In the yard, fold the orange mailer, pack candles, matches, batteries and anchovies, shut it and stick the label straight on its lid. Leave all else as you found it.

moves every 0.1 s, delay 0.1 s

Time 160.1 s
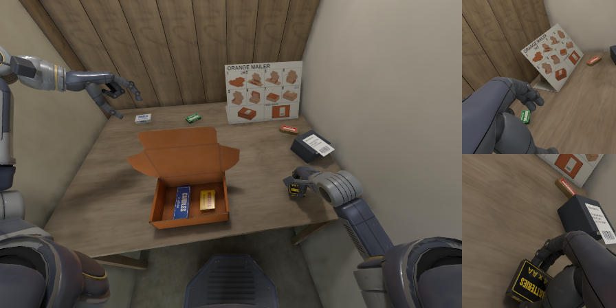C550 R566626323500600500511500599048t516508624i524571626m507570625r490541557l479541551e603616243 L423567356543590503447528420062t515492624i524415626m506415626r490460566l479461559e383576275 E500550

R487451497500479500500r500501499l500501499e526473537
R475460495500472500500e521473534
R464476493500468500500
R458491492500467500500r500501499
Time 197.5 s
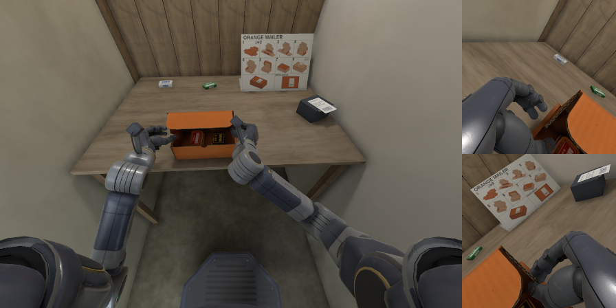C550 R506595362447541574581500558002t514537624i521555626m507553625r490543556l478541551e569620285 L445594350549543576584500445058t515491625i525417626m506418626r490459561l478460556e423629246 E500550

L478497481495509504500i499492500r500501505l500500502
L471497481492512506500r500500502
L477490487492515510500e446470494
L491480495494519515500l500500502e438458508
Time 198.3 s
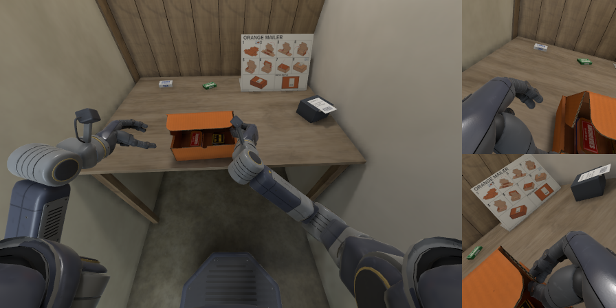C550 R506595362447541574581500558002t514537624i521554626m507553625r490543556l478541551e570620285 L435581342554574540546513412072t515497624i524409626m506410625r490460566l478461559e387600250 E500550

Rt500517494m499493497 L511468506495521525500
L520473510494517523500
L533479517494513522500
L545482524494510520500e512436561
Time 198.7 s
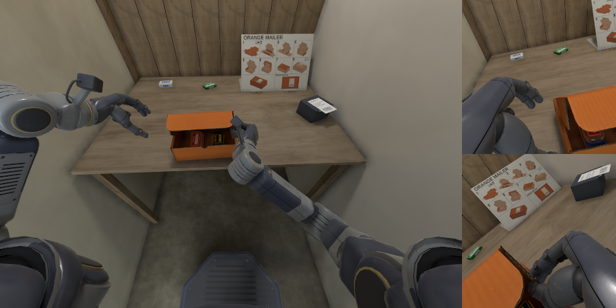C550 R506595362447541574581500558002t514537624i521554626m506553625r490543556l478541551e570620285 L442570346532593520515516403072t515497624i524409626m506410625r490460566l479461560e381573269 E500550

Re501501499 L557487531493507518500e529437568
Re503499502 L565490535492505516500e548443571
L550494526494503511500e543462550
L523497511e520486520
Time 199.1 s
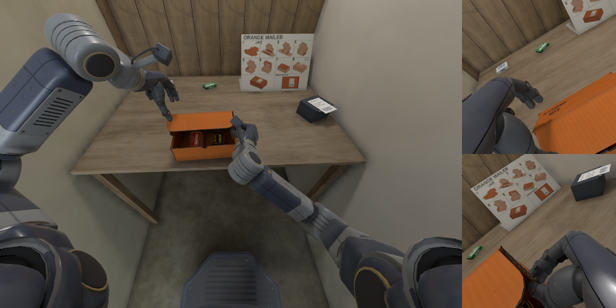C550 R506595362447541574581500558002t514537624i521554626m506553625r490543556l478541551e570619285 L463566358512599508504508400072t515497624i524409626m506410625r490460566l479461560e396549295 E500550

hold
hold
hold
hold
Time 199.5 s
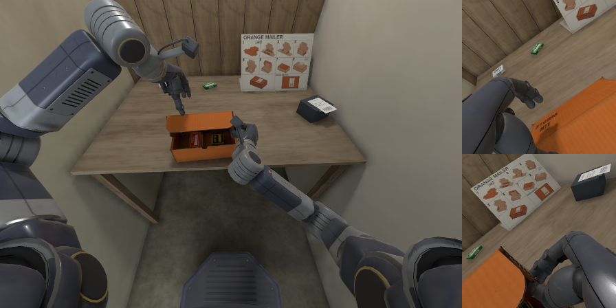C550 R506595362447541574581500558002t514537624i521554626m506552625r490543556l478541551e570620285 L466566359511599508504507400072t515497624i524409626m506410625r490460566l479461560e397549296 E500550

Ri500485494m499495498
L500501499
hold
Rt498518494i496487495m500497499
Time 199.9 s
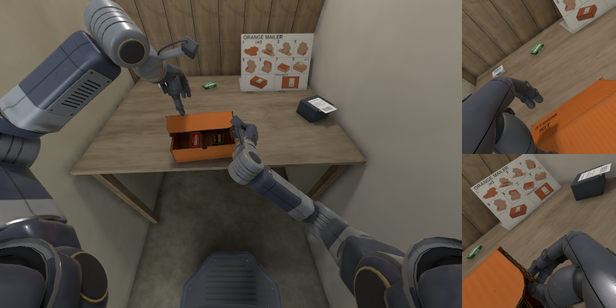C550 R506596362447542573581500559001t516536624i526553626m505551624r490543556l478541551e570620285 L466566359511599508504507400072t515497624i524409626m506410625r490460566l479461560e397549296 E500550

L501499499
hold
L503502500495498501500
L510511502480494504500
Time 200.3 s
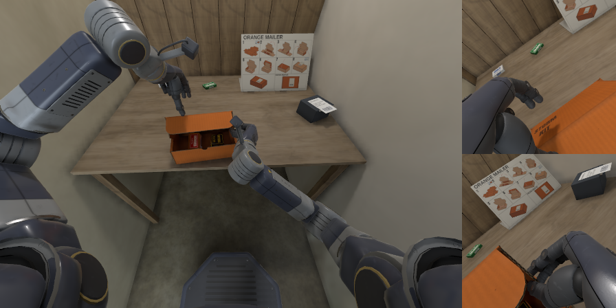C550 R506596362446542573581500559001t516537624i525554627m505552625r490543556l478541551e570620285 L466566359510599505505504400072t515497624i524409626m506410625r490460566l479461560e398549297 E500550

Rt498517494i496485494 L515518503469492505500
L515520501473494504500
L509519498483496503500
L503518496495498502500e505505504
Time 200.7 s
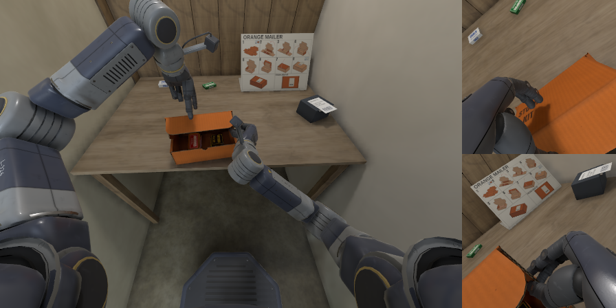C550 R505596362446542573581500559001t516537624i525554626m505551625r490543556l478541551e570619285 L471576358505595468515467407072t515497624i524409626m506410625r490460566l479461560e412546307 E500550

L501516496e495506498
L500509497502500500500
hold
hold
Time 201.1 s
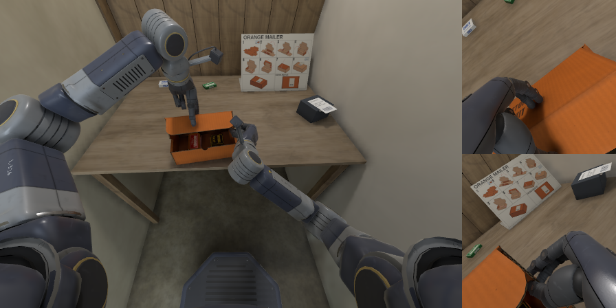C550 R506596362446542573581500559000t516537624i525554626m505551625r490543556l478541551e570620285 L471579358505595470515470406072t515497624i524409626m506410625r490460566l479461560e411548307 E500550

hold
hold
L500499499
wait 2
R501499500500491500500t498511496i497490496m500498499 L500499499
R502498500500485500500t499503499i499498499m500499500
R503497499501489500500t500499500i500501500m500501500
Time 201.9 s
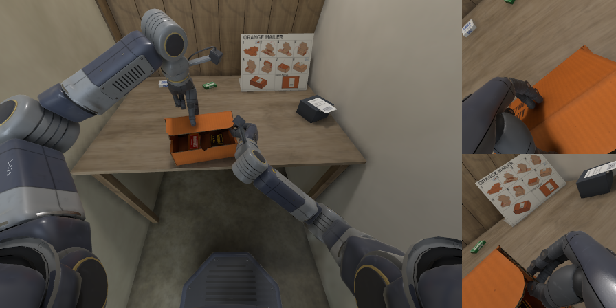C550 R506595362438542566573500569003t516535624i525555627m505552625r490543556l478541551e573620282 L471579358505595470515470406073t515497624i524409626m506410625r490460566l479461560e411548306 E500550

R504496496501495500500t500498500i500502500m500503500
R505496491t500498500i500503500m500504500
R506496485t500496499i500506499m500507500r500499501l500500501
R508497480t500489499i500516500m500513500r500498504l500500503e504505489
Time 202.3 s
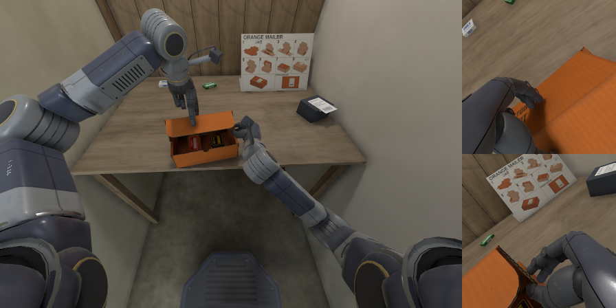C550 R508594357436542565571500570012t515532624i525560626m505558625r490542556l478541551e575622279 L471579358505595470515469406073t515497624i524409626m506410625r490460566l479461560e411547307 E500550

R511497478t500490500i499511499l500499503
R515498481498497498500t500496500i498506499m501508500r500499506l501498505
R520498485497494496500i499499499r500499505l500499503
R526497489495491494500r500500504l500500503
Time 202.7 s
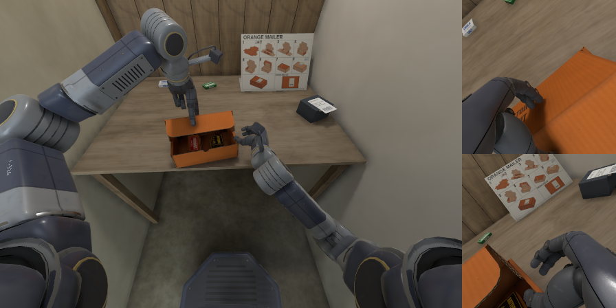C550 R514593350435545561568500573028t515525624i524569625m506568625r490541562l478540556e579624272 L471579358505595470515469406073t515497624i524409626m506410625r490460566l479461560e411547307 E500550

R529497491494488493500r500500502l500500502e526493490 Lt500499500
R520497494496491495500r500500502
Rl501499502
hold
